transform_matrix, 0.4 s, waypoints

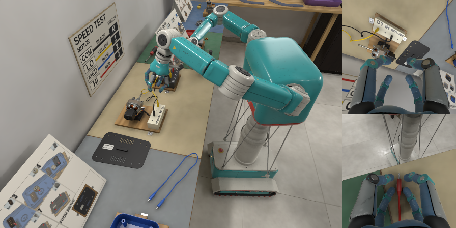R 321 -271 23, -55 31 -78, 83 35 -44, 31, tips 0 -23 122, 22 0 122, 0 21 122, -21 0 122. L 622 201 263, 29 9 -95, -84 50 -21, 47, tips 0 30 123, 30 0 123, 0 -31 123, -30 0 123. Base. Camera 529 920 823, 2 -70 -71, -100 -3 -1
right matrix: -0.132 0.827 -0.547 0.321 0.886 0.346 0.309 -0.271 0.445 -0.444 -0.778 0.023; gripper: 0.031; thumb: 0.000 -0.023 0.122; index: 0.022 0.000 0.122; middle: 0.000 0.021 0.122; ring: -0.021 0.000 0.122
left matrix: -0.452 -0.843 0.292 0.622 -0.864 0.495 0.094 0.201 -0.224 -0.209 -0.952 0.263; gripper: 0.047; thumb: 0.000 0.030 0.123; index: 0.030 0.000 0.123; middle: 0.000 -0.031 0.123; ring: -0.030 0.000 0.123
base: 0.000 0.000 0.000

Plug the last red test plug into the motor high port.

right matrix: -0.132 0.828 -0.545 0.322 0.886 0.346 0.310 -0.271 0.445 -0.442 -0.779 0.022; gripper: 0.033; thumb: 0.000 -0.024 0.123; index: 0.023 0.000 0.123; middle: 0.000 0.023 0.123; ring: -0.024 0.000 0.123
left matrix: -0.451 -0.843 0.291 0.623 -0.864 0.495 0.094 0.201 -0.223 -0.209 -0.952 0.262; middle: 0.000 -0.031 0.124
